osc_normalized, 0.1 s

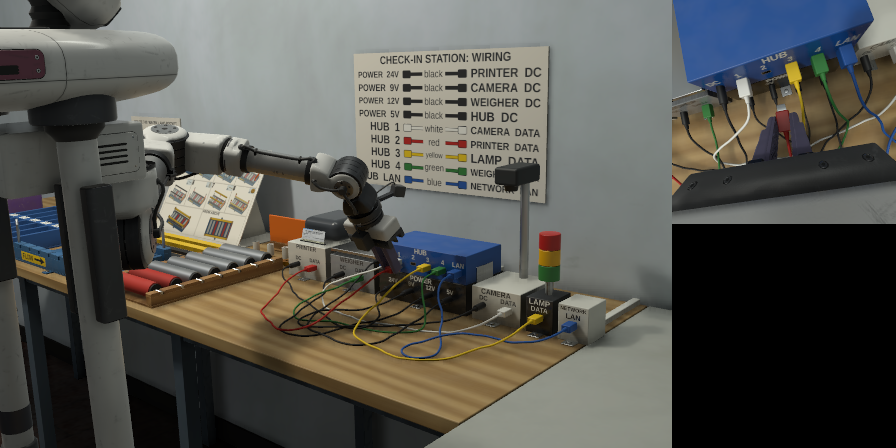R 812 -64 107, 50 -3 -87, -7 -100 -1, 17. Base. Camera -360 -1030 523, 71 67 -21, 68 -73 -4

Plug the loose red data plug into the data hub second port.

[0.074, 0.007, -0.008, 0.011, -0.014, 0.005, 1.00, 0.000, 0.000, 0.000]
